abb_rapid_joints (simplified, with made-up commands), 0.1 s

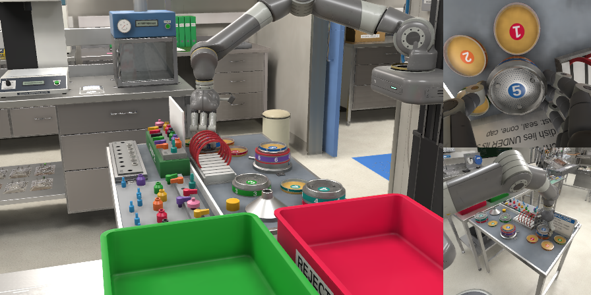R joints 33 67 40 70 -63 68 -80, 729 -131 55, 0 0 -100, 27 96 0, 102, tips 0 -64 176, 30 54 178, 0 61 178, -30 54 178. Torso joints 884. Base. Camera 962 1497 539, -17 -94 -30, -98 18 -1
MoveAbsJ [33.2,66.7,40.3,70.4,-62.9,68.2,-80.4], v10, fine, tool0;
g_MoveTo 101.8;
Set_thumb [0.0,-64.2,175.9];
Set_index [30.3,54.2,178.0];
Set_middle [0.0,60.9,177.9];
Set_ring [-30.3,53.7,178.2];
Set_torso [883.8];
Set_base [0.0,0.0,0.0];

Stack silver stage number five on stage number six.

MoveAbsJ [34.1,63.2,41.3,72.1,-62.3,70.5,-81.3], v200, fine, tool0;
g_MoveTo 86.9;
Set_thumb [0.0,-49.6,175.9];
Set_index [30.3,47.4,177.9];
Set_middle [0.0,48.3,177.9];
Set_ring [-30.3,45.0,178.0];
